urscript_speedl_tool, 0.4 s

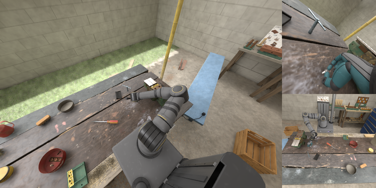R -26 746 522, 0 100 0, 30 0 95, 2, tips 14 28 91, 15 47 92, 6 36 57. Base. Head -38 52. Camera 1560, 0 78 62, 100 0 0

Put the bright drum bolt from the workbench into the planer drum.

speedl(in_tool([-0.001, 0.000, 0.000, 0.00, 0.00, 0.00]), a=5)
rq_move(232)
set_thumb([0.000, -0.011, 0.000])
set_index([-0.001, 0.013, 0.000])
set_middle([0.000, 0.000, 0.000])
set_base([0.000, 0.000, 0.000])
set_head([0.00, 0.00])
